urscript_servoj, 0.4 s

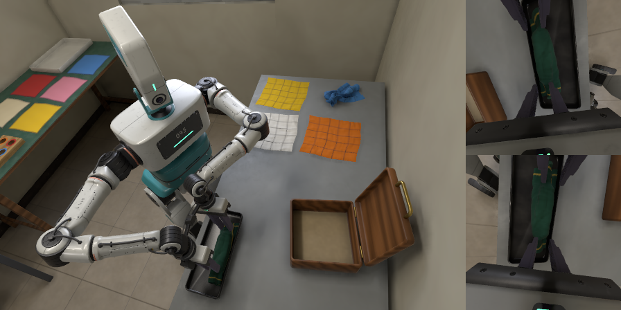R joints 111 60 -117 114 91 -63 -62, 468 -247 76, 21 15 -97, 89 39 26, 29. L joints 92 -7 -93 89 78 -91 30, 406 -106 76, 25 5 -97, -88 -39 -25, 30. Torso joints 311. Base. Camera 825 -322 1052, -50 39 -77, 74 65 -15
servoj([1.9332, 1.0484, -2.0433, 1.9894, 1.5950, -1.1046, -1.0764]) # right
rq_move(197) # right
servoj([1.6070, -0.1304, -1.6318, 1.5545, 1.3606, -1.5871, 0.5286]) # left
rq_move(196) # left
set_torso([0.311])
set_base([0.000, 0.000, 0.0000])

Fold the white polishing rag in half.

servoj([1.8997, 0.8745, -2.0066, 1.8137, 1.7710, -1.2244, -1.1239]) # right
rq_move(229) # right
servoj([1.5580, -0.1012, -1.5636, 1.4144, 1.4370, -1.5339, 0.3567]) # left
rq_move(228) # left
set_base([0.000, 0.000, 0.0004])
